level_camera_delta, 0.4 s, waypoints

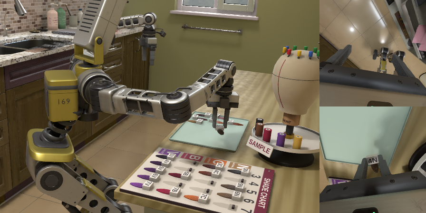R 247 493 1350, 0 100 1, 100 0 5, 29. L -40 388 1954, 0 100 0, 35 0 -94, 110. Base. Camera 568, 2 31 95, 100 -5 0

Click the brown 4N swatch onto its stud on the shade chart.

R506500382500586501471 L500500500 B500500500
